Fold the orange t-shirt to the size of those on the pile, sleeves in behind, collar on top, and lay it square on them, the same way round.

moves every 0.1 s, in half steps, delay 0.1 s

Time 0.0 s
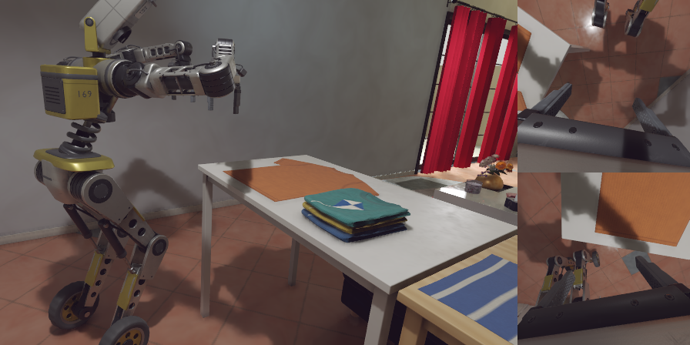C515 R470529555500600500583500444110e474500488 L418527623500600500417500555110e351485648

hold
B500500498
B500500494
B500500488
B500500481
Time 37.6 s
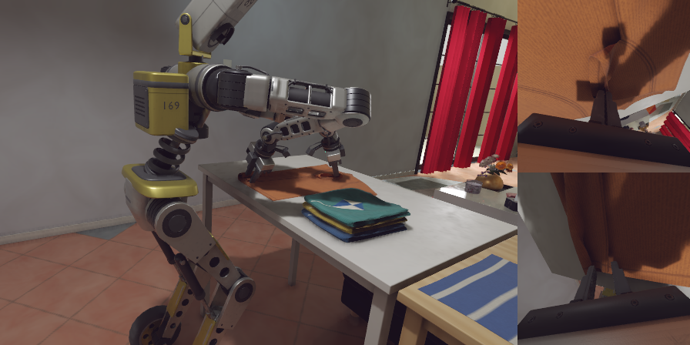C515 R498585536470584545546554430019e563512465 L585585566533589531500468595001e497522561

R493506511500500500494
R495504508
R494504506
R496504505
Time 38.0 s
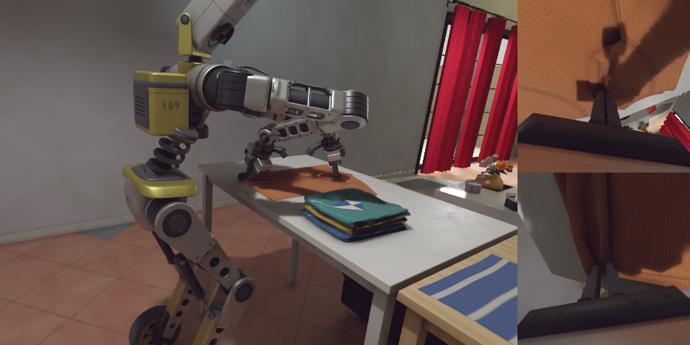C515 R497586538470584545546554430012e563514468 L585585566533589531500468595001e497522561

hold
hold
R502500499502500499494
R502500499502500499494
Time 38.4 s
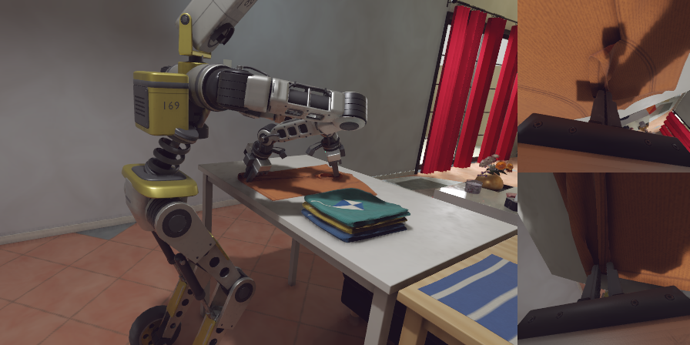C515 R497587539470584546546555430012e563515468 L585585566533589531500468595001e497522561

R500500500500500500494
R498500501498500501495
hold
hold
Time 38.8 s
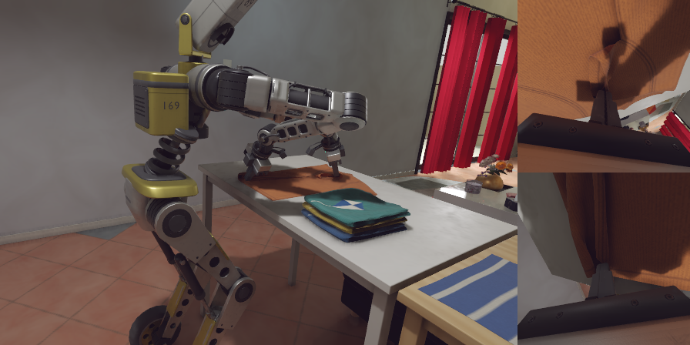C515 R497587539470584545546554430000e563515469 L585585566533589531500468595001e497522561

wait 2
R500498500
R498490501e500490504
R495482503e502478511
R491476505495500496500e500476523
R491474508491500494500e497474534
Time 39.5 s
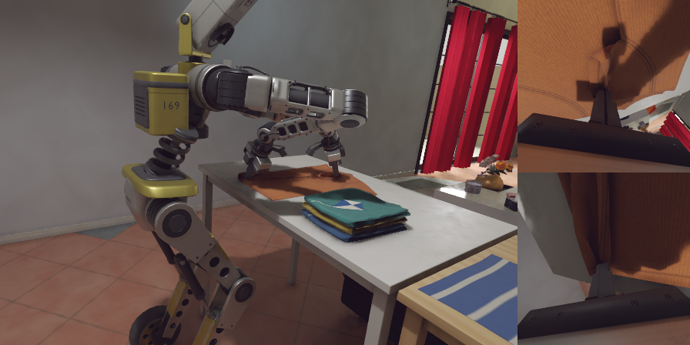C515 R496584539470584545546554429000e563511471 L585585566533589531500468595001e497522561

R494484506
hold
hold
hold
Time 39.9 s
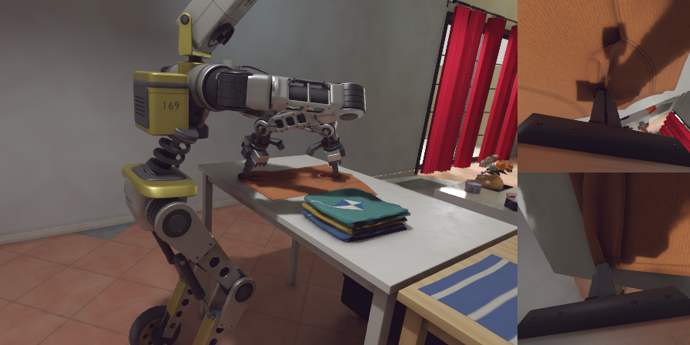C515 R495581540473586542547550428000e563509474 L585585566533589531500468595001e497522561

R506498494500500500510 L499490503500498500500
R509496488501500502514 L499480503498496501500
R512496481 L497474507496496500500
R515496479503500501508 L494474509496496500500
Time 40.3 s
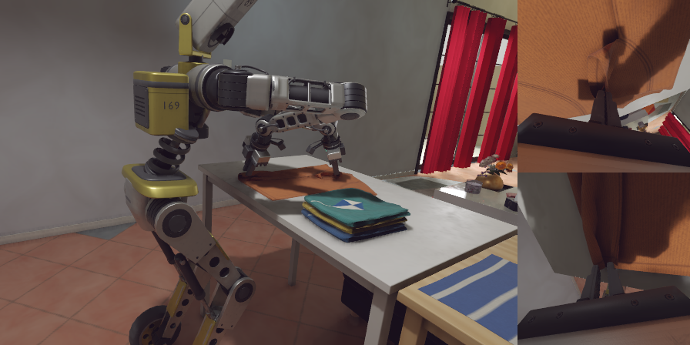C515 R496581538472586543547551428014e563508470 L585582567532590530498469595001e497521563

R515494479503500501500 L491472512496496500500
R514494477504500502509 L491470512496496500500
R515494475 L490468518496496500500
R516494476501500502505 L486466520496494500500
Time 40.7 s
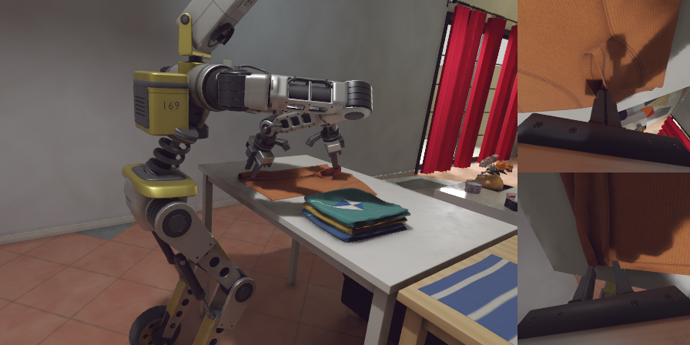C515 R500580533471585545546553429031e564507461 L583576569531591528495472596001e496518572

R512496481501500502500 L484468524496494500500
R511498487503500501500 L482468528496494500500
R505498492 L479468531496494500500
R501498497 L479470534494494501500
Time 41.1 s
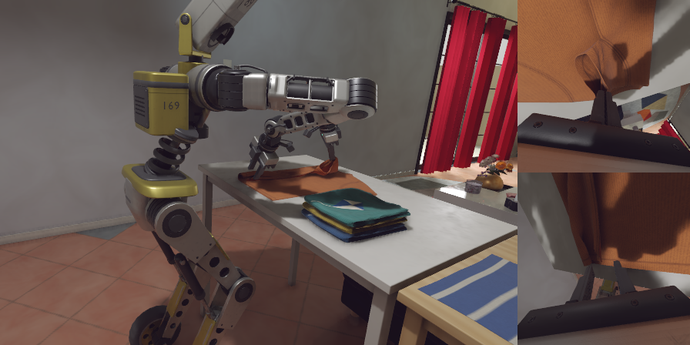C515 R502579530470584546546555430036e563506455 L579568575530592526491475596001e493515581

L478472537494494501500
L474474539496494500500
L473478540495492499500
L473478540493492500500
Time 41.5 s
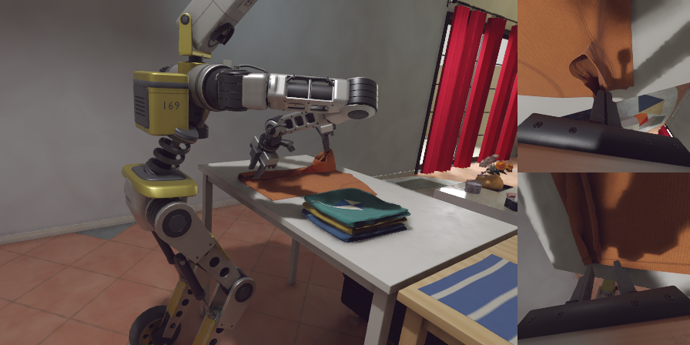C515 R502578530470584546546555430036e563505455 L574562583528593524487479597001e488513591

L474482542494494501500
L472484543496494500500
L472488543496494500500
L473490540496494500500
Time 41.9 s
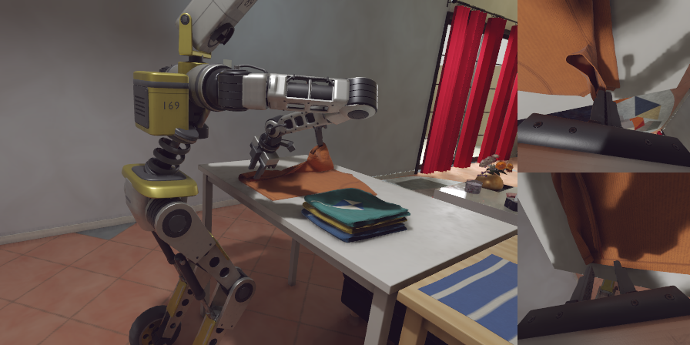C515 R502578530470584546546555430036e563505455 L568558592527594521482484597001e482511599

L474494539496494500500e474508527
L474496539496494500500
L477498535496496500500
L479498531496496500500
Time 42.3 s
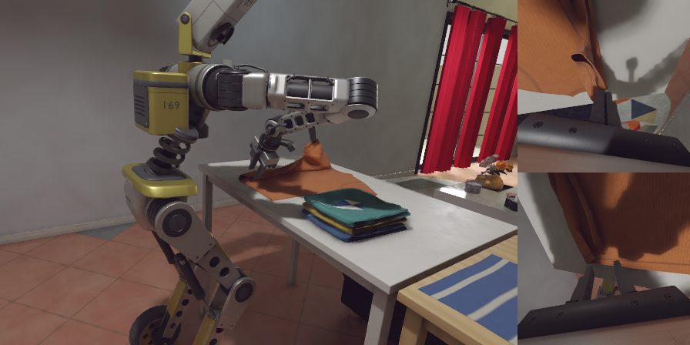C515 R502578530470584546546555430036e563505455 L562557601526595519478487597001e476512605

L482500528
L484502524498496501500
L490500515
hold
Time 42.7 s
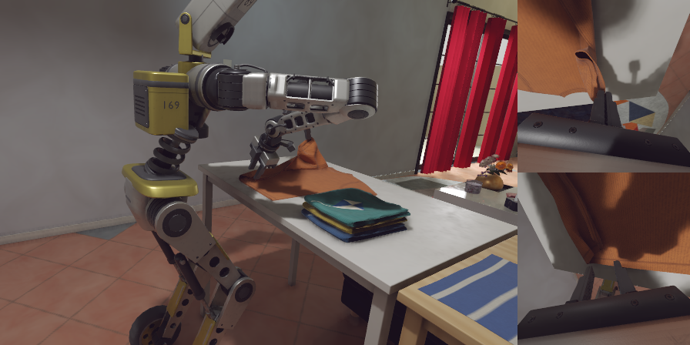C515 R502578530470584546546555430036e563505455 L558557606526595517475489596001e473513608

L500500500
hold
hold
hold
hold
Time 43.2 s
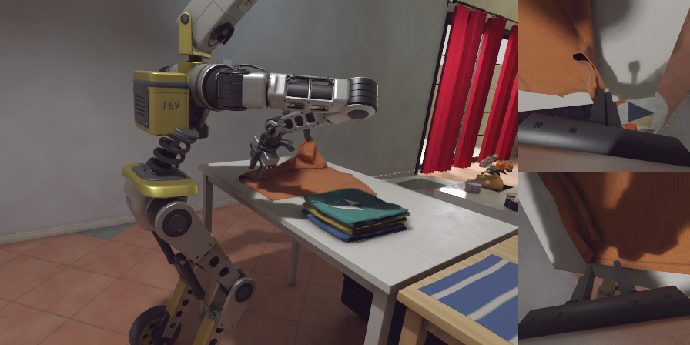C515 R502578530470584546546555430036e563505455 L558557607526595517476489596001e473513608

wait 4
R501500502
R504500507496498498500
R506498513491496494500e502474538
R509498518488496491500e501468551
R508500521488496491497e499470552
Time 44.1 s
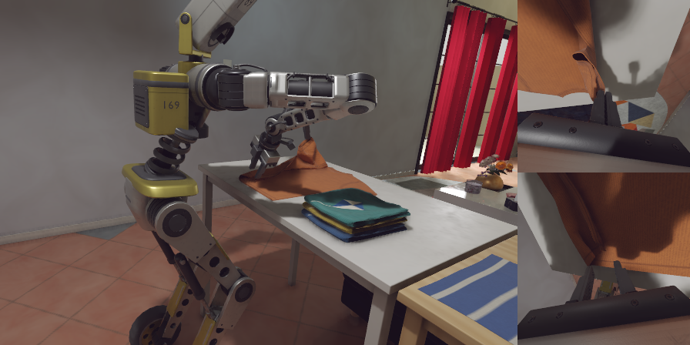C515 R503578532473587540550549428036e564501462 L558557607526595518475489596001e473512608

R508502521487494489500
R507504519486494488500
R506508517484494486500
R504510519484492486500
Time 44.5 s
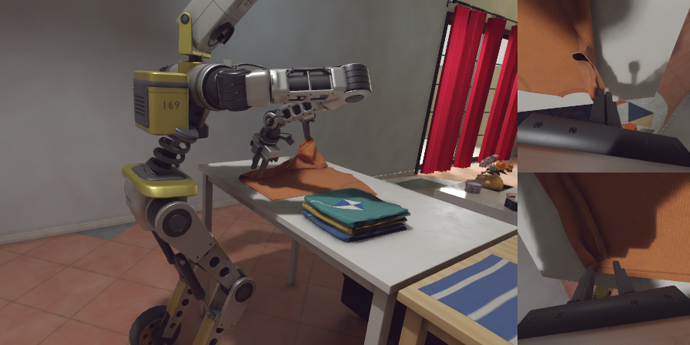C515 R505579536479593529557536426033e562496474 L558557607526595518475489596001e473513608

R503514517484492486500
R503518512484494486500
R503520510484494486500
R502520508484494489497
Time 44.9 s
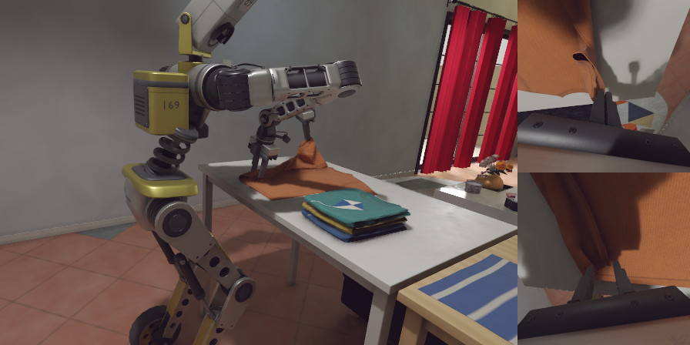C515 R506583539488598517564521426033e558494487 L558557607526595518475489596001e473512608

R500522504485494490500
R499522503487494489500
R501520502489496490500
R501516502492496491500
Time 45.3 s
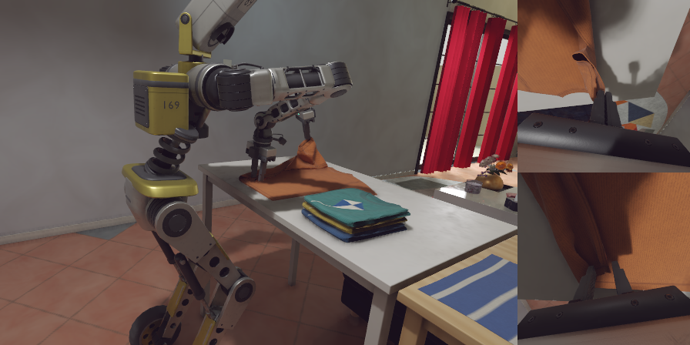C515 R506587540495600506568508427030e555496496 L558557607526595518475489596001e473512608

R500510500
hold
hold
hold
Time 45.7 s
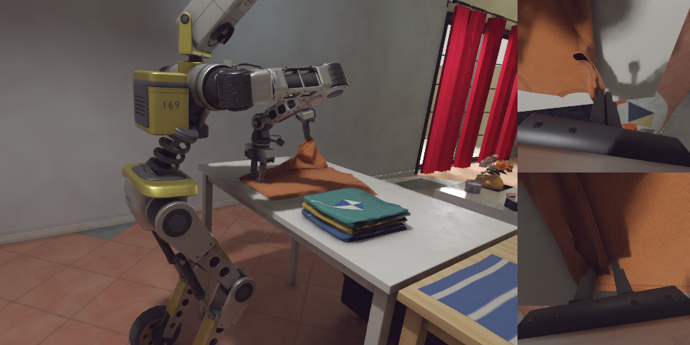C515 R506589540497600505569505428030e554496497 L558557607526595517476489596001e473512608

R500502500500500500492
hold
hold
hold
R500500500498500501494
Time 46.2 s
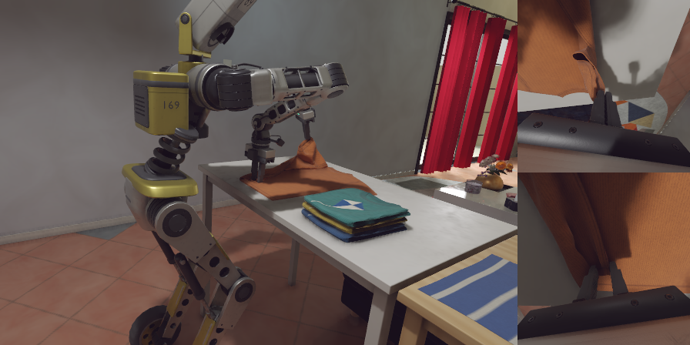C515 R506589540497600505569506428022e554496497 L558557607526595517476489596001e473513608

hold
hold
hold
R500502500502500499495
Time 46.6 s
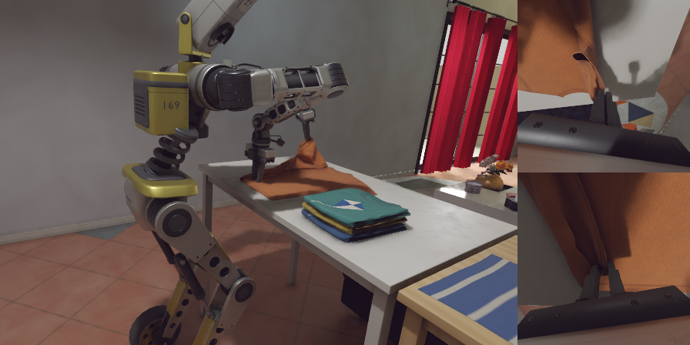C515 R506589540497600504569506428016e554496497 L558557607526595517475489596001e473513608

hold
hold
hold
R500500500497500499494
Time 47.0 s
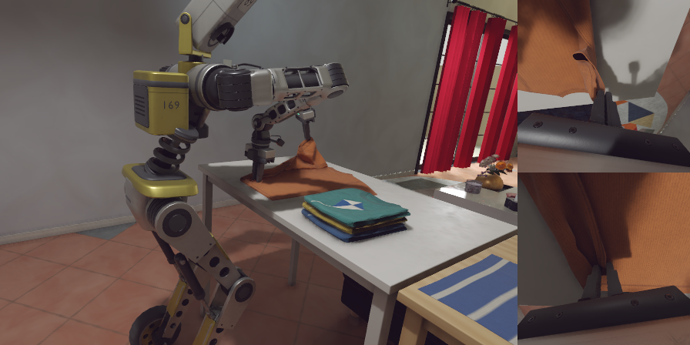C515 R506589540497600505569506428011e554496497 L558557607526595517475489596001e473513608

R500500500497500499494
R500502500500500500500
hold
hold
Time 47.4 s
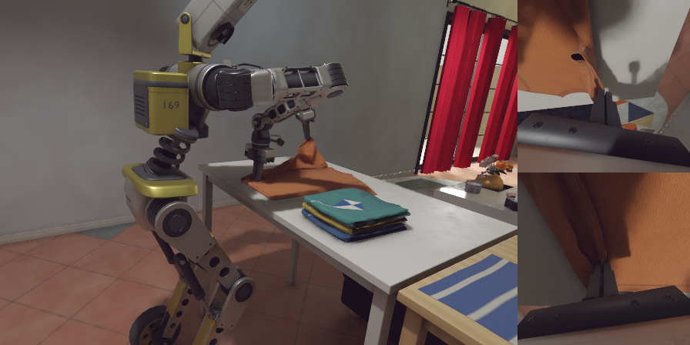C515 R506589540497600505569505427004e554496497 L558557607526595517476489596001e473513608

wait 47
R498496501
R496486500
R489476502
R484468505e489476509
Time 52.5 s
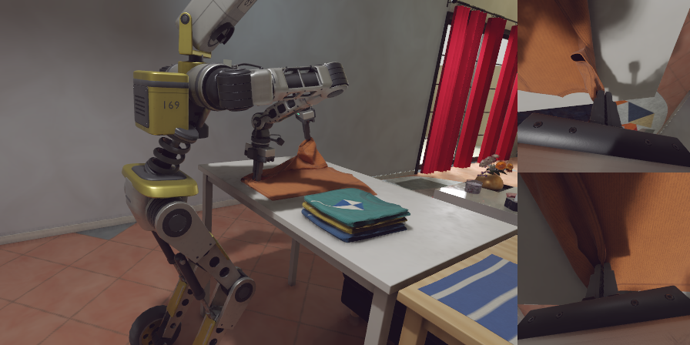C515 R505587540497600505569505427003e554494497 L558557607526595517476489596001e473513608

R487474506
R493488504
hold
R500500500
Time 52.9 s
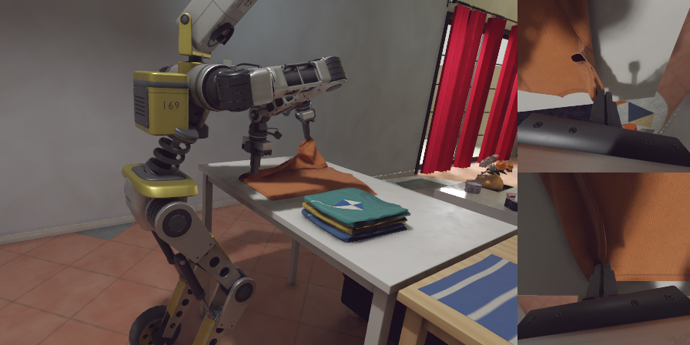C515 R503582541497600505569505428003e552492498 L558557607526595517476489596001e473513608

hold
hold
hold
hold
R497492499 L498500501497498499500
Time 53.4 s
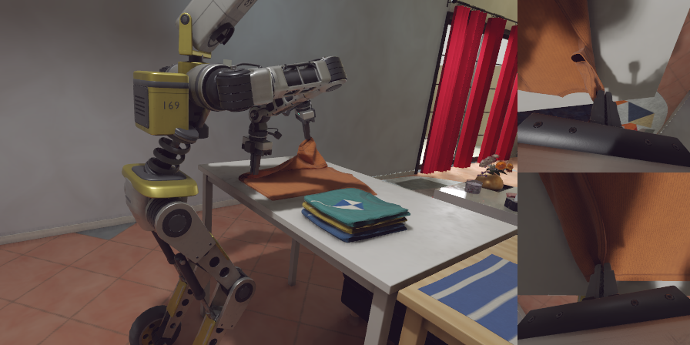C515 R503582541497600504569505428003e552492498 L558557607526595517476489596001e473513608

R494482501500502500500 L499498503
R492478502 L498498504497498499500
R489478502499502498500 L498498504497496499500
R488478503499504498500 L496500505497494499500
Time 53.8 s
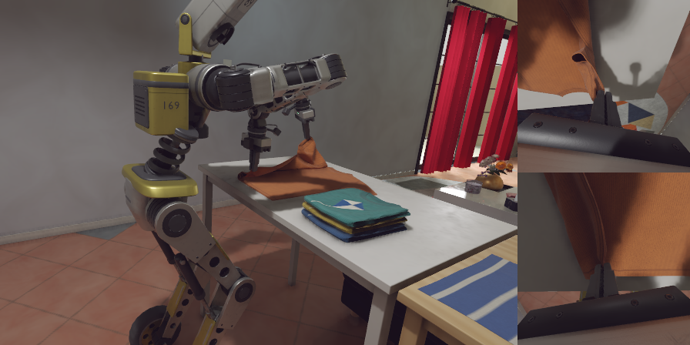C515 R501578541498600504568505426003e552489499 L558557607526595516474491596001e473513609

R486476504 L497500507497496502500
R485478507498504501500 L495502508497496502500
R485478509 L495502508496494500500
R481480511499504498500 L494504509496494500500
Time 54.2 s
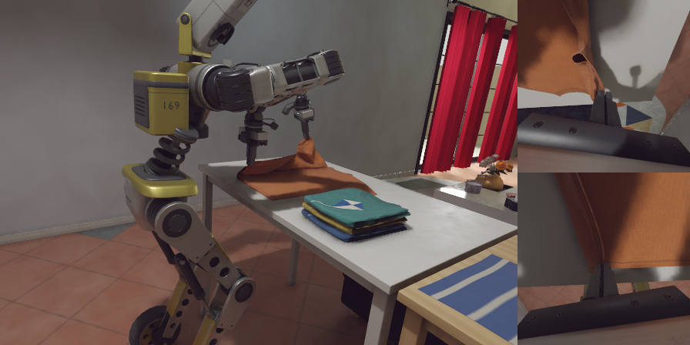C515 R498573543498600503566504425003e550487500 L557557609524596514470493595001e472513609

R479482512499504498500 L495506510496494500500
R479486515498504501500 L493508511497494499500
R480488517498504501500 L491508512497494499500
R477492516500504500500 L491510512496494500500
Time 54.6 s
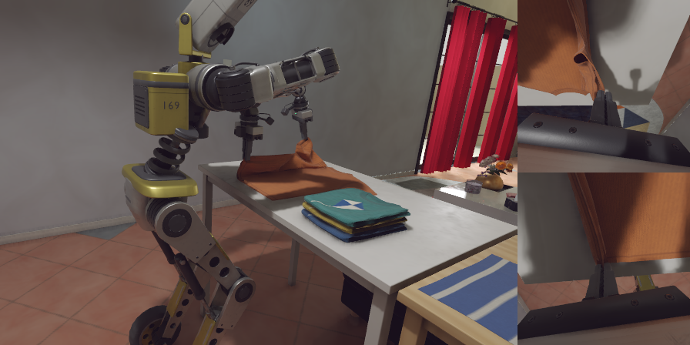C515 R493570546498600502563503423003e547485504 L555558611524596513466496594001e471514610

R476494519499504498500 L492512514495494499500
R476498522499504498500 L490514515496494500500
R476502522500504500500 L489514516496494500500
R477506521500504500500 L490516515496494500500
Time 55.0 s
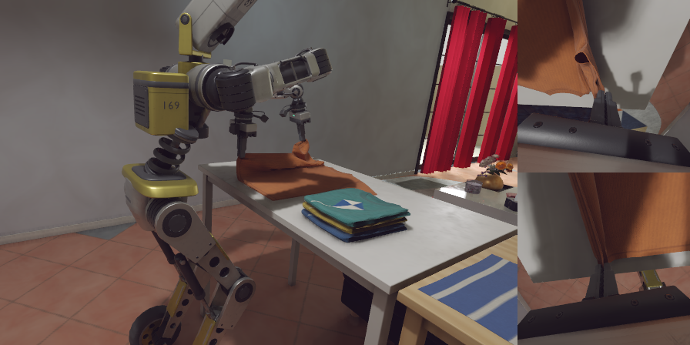C515 R488569550499600502561502421003e542486510 L553561614523597510462499592001e469515611

R477508521500504500500 L489518513496494500500
R479510522498504501500 L490518515496494500500
R479514522 L490516515496494500500
R480516521499504498500 L490518515496496500500
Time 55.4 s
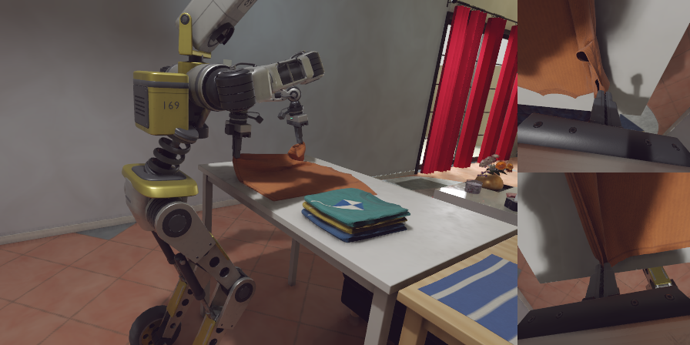C515 R483571555499600501559502419003e538488515 L551565618522597508458502591001e467517612

R482518520 L489518513496496500500
R485520521500504500500 L491518512497496499500
R486520520 L494516513497496499500
R485520518500502500500 L493516511497496499500
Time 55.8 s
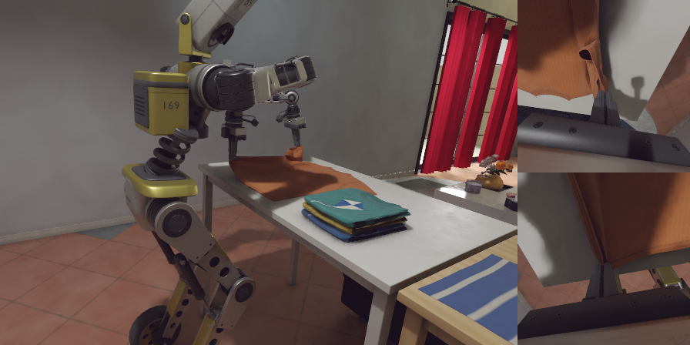C515 R480576560500600501557501418003e533492520 L549569621522597506455505589001e465519613

R486520516500502500500e480510517 L493516511497496499500
R489518513500502500500e481506514 L494514509497496499500
R493516511500502500500e486508511 L495512508498496501500
R497508507500502500500e491510508 L496508505498498501500
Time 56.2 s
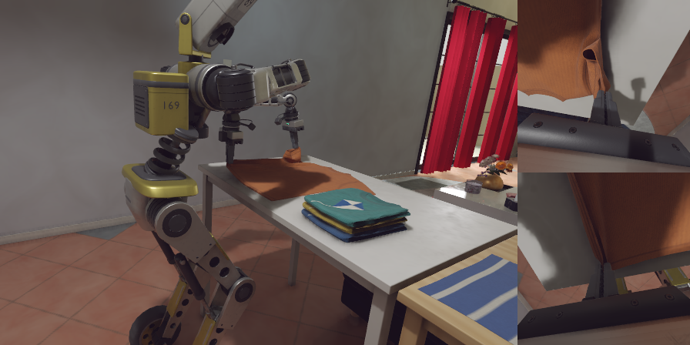C515 R477580563500600500555500417003e529494523 L548572623522597505453506588001e464520614

R498502501
L500500500
hold
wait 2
R502498496501500502500 L501492495502500499500
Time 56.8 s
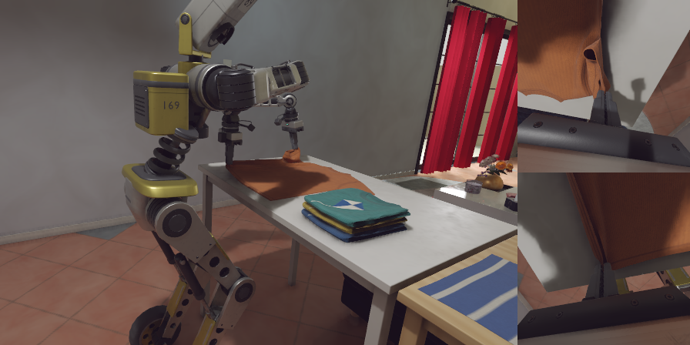C515 R477580563500600500555500416003e529494523 L547572623522597504453507588001e464520614

R504498495504500502500 L504484488504500500500
R503496493507500503500 L505480485505500501500
R505496492507500503500 L507480484507502500500
R505498492506500506500 L509478480507502500500
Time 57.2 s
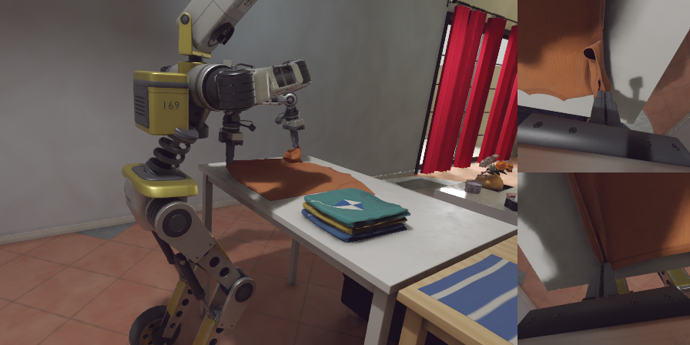C515 R478579562498600504555504417003e532493521 L548569620522597507453504588001e464519614

R506498491506500506500 L510478478507502500500
R507498489508500505500 L511480475507502500500
R507498489508500505500 L511480475509502499500
R507498489509500506500 L513482471509502499500
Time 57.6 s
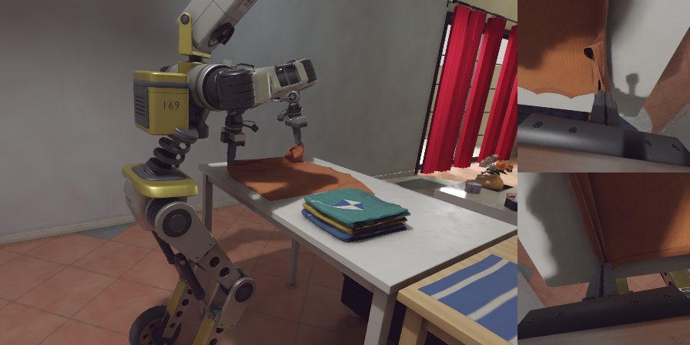C515 R479579560494599509555511417003e536492518 L550565615522597513455499589001e467516612

R507498489509500506500 L515484467509502499500
R506500487510500505500 L517486466509502499500
R506502487510500505500 L517488466509502499500
R506502487509500506500 L518492464512502500500
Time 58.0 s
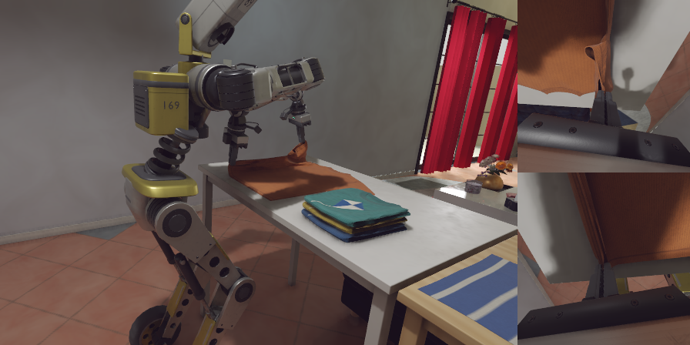C515 R481579557490598516554519418003e541492513 L554561608523595519456493590001e471515610

R508502486510500508500 L519496463512502500500
R508502486511500507500 L519500463512502500500
R508502486511500507500 L519502463511502498500
R507504489509500506500 L521506461511502498500
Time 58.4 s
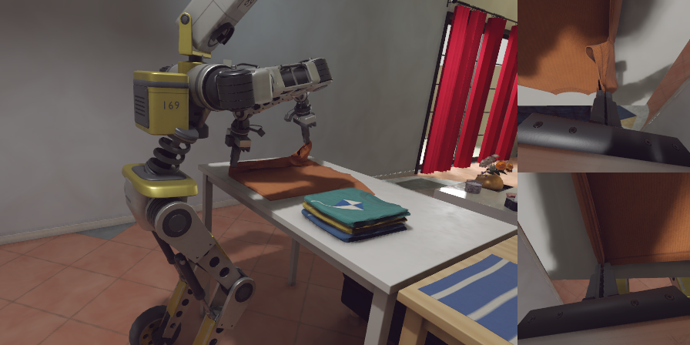C515 R482579554485596524553529420003e546493508 L558560600524593527458485589001e476514605

R507506489509502506500e520506476 L521512461510502501500
R506506487510500508500e517506478 L521516461512502500500
R507506489511500507500e521512473 L521518461511502498500e525508468
R507508489510500505500 L520520464511502498500e524514467
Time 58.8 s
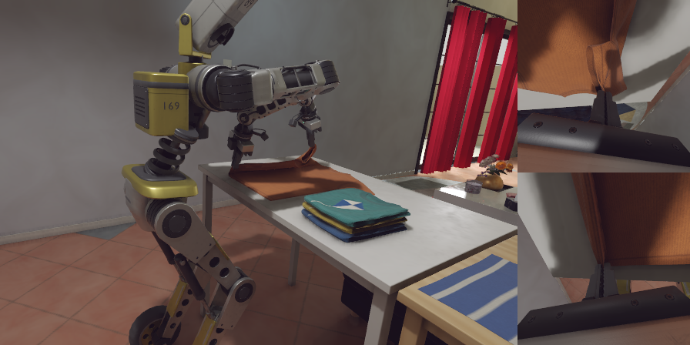C515 R484580552479593531551537422003e551495502 L563563592525591534459478588001e482514598

R505508490509500506500 L518526468510502501500
R506508491509500506500 L518526468510502501500
R505508490510500505500 L516530469509504499500
R505508492509500506500 L517530474509504499500
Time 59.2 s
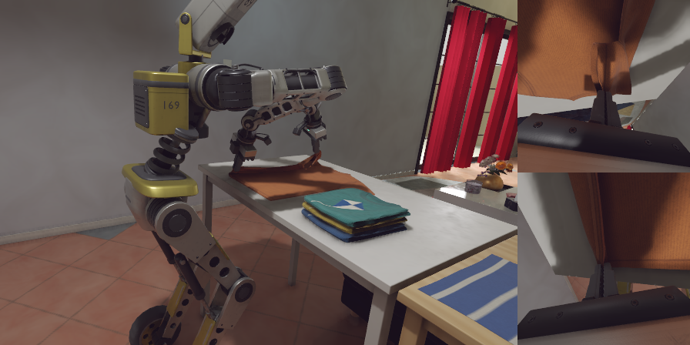C515 R485582549475589538549545425003e555500496 L567569584525588540460471587001e487518591

R503508493509500506500 L514532477509502499500
R503508493508500505500 L513534478509502499500
R503508493508500505500 L511534479509502499500
R504508495508500505500 L510532482507502500500
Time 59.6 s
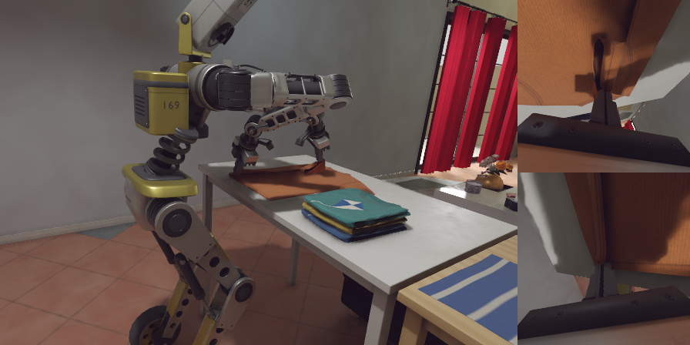C515 R486584548472586543547552428003e558505491 L570576579526585545462466586001e491521583

R502506496508500505500 L510532485506502499500
R502506496505500504500 L509528488506500499500
R501506497504500502500 L505524490504500500500
R502504499504500502500 L503516493503502501500
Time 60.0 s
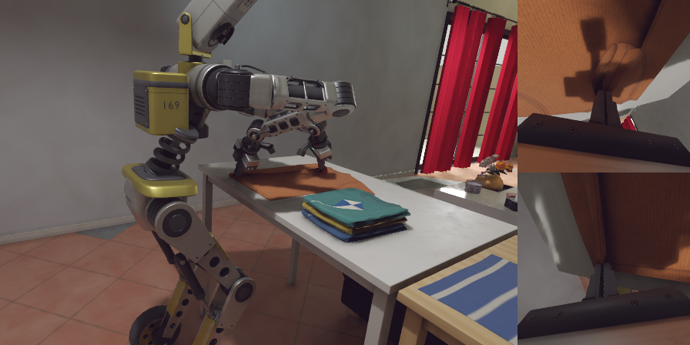C515 R487585547469583547545556431003e559509486 L572582576527583549462462584001e492524577

L502506499
R500500500
hold
hold
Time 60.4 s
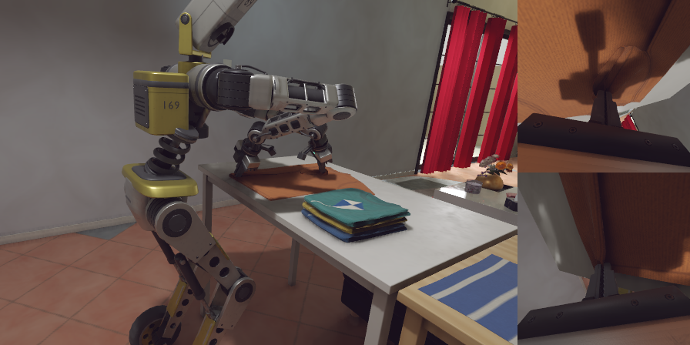C515 R487586547468582548545558432003e560510486 L572584576527582550463461584001e492524577

hold
R502500499 L502502496
R502502496 L506506491
L507506489
R501502497 L505504490
